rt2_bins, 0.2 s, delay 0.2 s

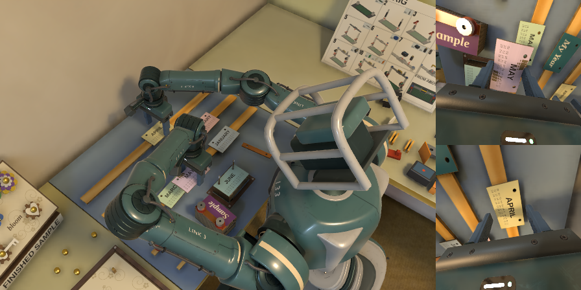R 611 -32 42, 0 -1 -100, 100 1 0, 67. L 377 75 95, 1 0 -100, 100 0 1, 56. Base. Camera -52 549 1055, 36 -50 -79, -79 -61 3

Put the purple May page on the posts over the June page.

0 128 128 128 128 128 128 99 105 102 130 128 128 128 127 128 128 128
